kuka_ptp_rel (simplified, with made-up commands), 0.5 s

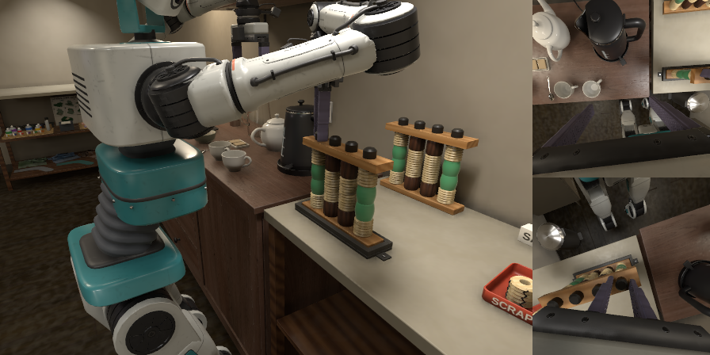R joints 109 38 -90 105 108 -97 -80, 419 -146 222, 0 0 -100, 52 86 0, 37. L joints 127 35 -96 99 123 -100 66, 400 141 314, 0 0 -100, 0 -100 0, 128. Torso joints 347. Base. Camera -153 -771 443, 51 78 -37, 83 -56 -2

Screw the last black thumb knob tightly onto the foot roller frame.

R: PTP_REL {A1 -3.32, A2 -0.28, A3 4.17, A4 -0.12, A5 -1.84, A6 -2.74, A7 -55.53}
L: PTP_REL {A1 0.05, A2 0.01, A3 0.03, A4 -0.01, A5 0.04, A6 -0.05, A7 0.00}
